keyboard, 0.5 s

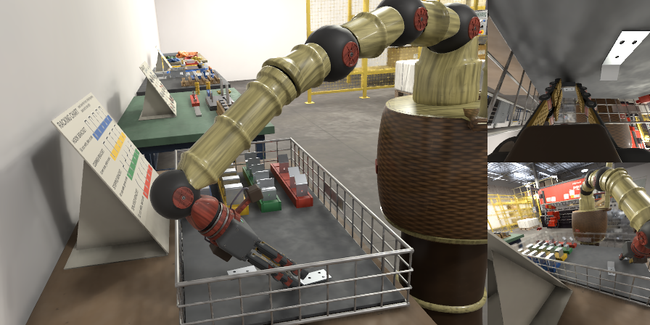R 59 450 687, 68 70 22, -32 1 95, 31. Base. Camera 500, -2 31 95, 100 6 0

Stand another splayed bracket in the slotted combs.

> a16 r38 w91 k21 q6 l3 x31
